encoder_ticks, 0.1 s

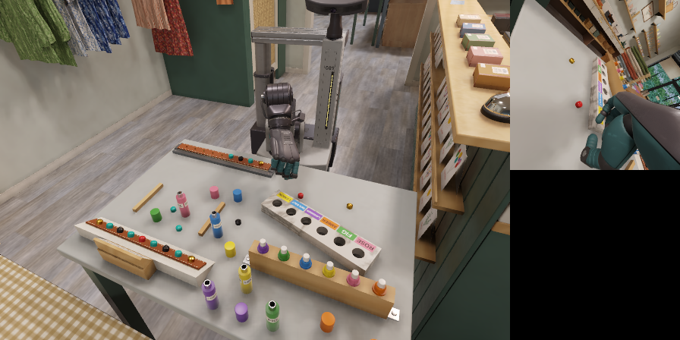R joints -12 129 91 6 -87 -32, 601 139 46, 21 -20 -96, 75 66 3, 7, tips 18 29 104, 18 67 105, 6 36 86, -8 31 78, -18 32 70. Torso joints 240. Base. Camera 1221 309 581, -73 -29 -62, -34 94 -5
1910,3513,91,2114,1054,1680,7,18,29,104,18,67,105,6,36,86,-8,31,78,-18,32,70,240,0,0,2048

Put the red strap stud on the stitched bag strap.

1881,3498,104,2127,1073,1612,7,18,29,104,17,66,105,6,36,86,-8,31,78,-18,32,70,240,0,0,2048
